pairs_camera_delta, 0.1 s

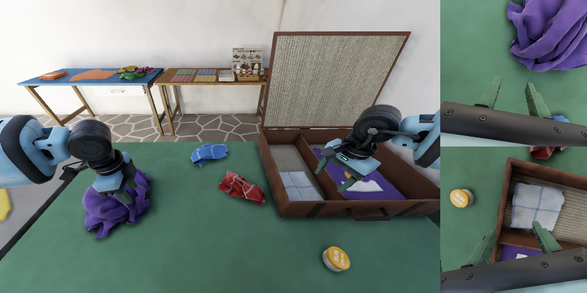R 351 104 468, -1 75 66, -44 -60 67, 67. L -279 142 456, 0 75 66, -19 -64 74, 44. Base. Head 0 41. Camera 1378, 0 -75 -66

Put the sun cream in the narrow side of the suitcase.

R: position x=+1 y=+18 z=-19 rotation rx=-0.3 ry=-5.2 rz=-4.6 grip=+4 | L: position x=+0 y=+0 z=+0 | head pan=+0.0 tilt=+0.1
